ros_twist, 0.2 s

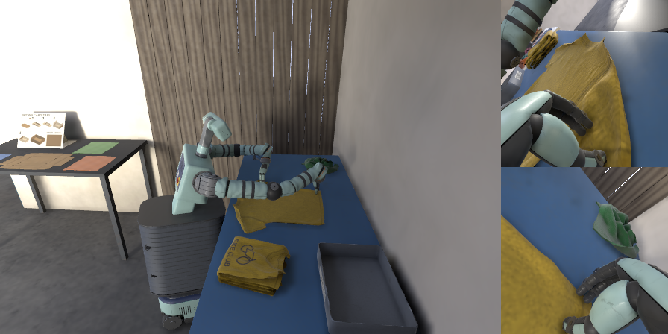R 755 -142 14, 5 -1 -100, 46 89 1, 29, tips 12 19 104, 18 60 105, 3 60 105. L 486 51 14, -2 -4 -100, 38 93 -4, 30, tips 12 -18 104, 18 -60 105, 4 -60 106. Base. Camera 44 -1466 848, 21 88 -42, 97 -24 -2

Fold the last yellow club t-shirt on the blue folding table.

right_twist: {linear: {x: -0.003, y: 0.000, z: -0.006}, angular: {x: 0.00, y: 0.00, z: 0.00}}
right_gripper: {position: 0.030}
right_thumb: {thumb_x: 0.000, thumb_y: 0.000, thumb_z: 0.000}
right_index: {index_x: 0.000, index_y: 0.000, index_z: 0.000}
right_middle: {middle_x: 0.000, middle_y: 0.000, middle_z: 0.000}
left_twist: {linear: {x: -0.002, y: 0.000, z: -0.008}, angular: {x: 0.00, y: 0.00, z: 0.00}}
left_gripper: {position: 0.030}
left_thumb: {thumb_x: 0.000, thumb_y: 0.000, thumb_z: 0.000}
left_index: {index_x: 0.000, index_y: 0.000, index_z: 0.000}
left_middle: {middle_x: 0.000, middle_y: 0.000, middle_z: 0.000}
cmd_vel: {linear: {x: 0.000, y: 0.000}, angular: {z: 0.00}}
